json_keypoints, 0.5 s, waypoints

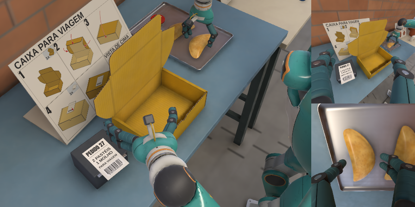R 467 -315 37, -1 1 -100, 94 -35 -1, 77, tips 0 -48 145, 12 46 146, -12 46 146. L 487 294 311, 51 -76 -39, -82 -57 3, 126, tips 0 75 145, 12 -74 147, -12 -74 147. Base. Camera 313 773 1013, 18 -60 -78, -96 -29 0
{"right": {"points": [467.8, -315.7, 157.4, 421.2, -297.8, 37.9, 512.6, -331.6, 37.0], "thumb": [0.0, -48.1, 145.4], "index": [11.5, 46.5, 146.4], "middle": [-11.5, 46.5, 146.4]}, "left": {"points": [425.5, 385.2, 357.8, 427.0, 252.1, 312.8, 547.2, 335.1, 308.7], "thumb": [0.0, 75.1, 145.4], "index": [11.5, -74.1, 146.5], "middle": [-11.5, -74.1, 146.5]}, "base": [0.0, 0.0, 0.000]}

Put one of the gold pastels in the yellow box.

{"right": {"points": [468.0, -316.5, 148.2, 421.9, -298.6, 28.5, 513.2, -332.2, 27.9], "thumb": [0.0, -47.8, 145.0], "index": [11.5, 46.8, 146.4], "middle": [-11.5, 46.8, 146.4]}, "base": [-0.1, 0.2, 0.000]}
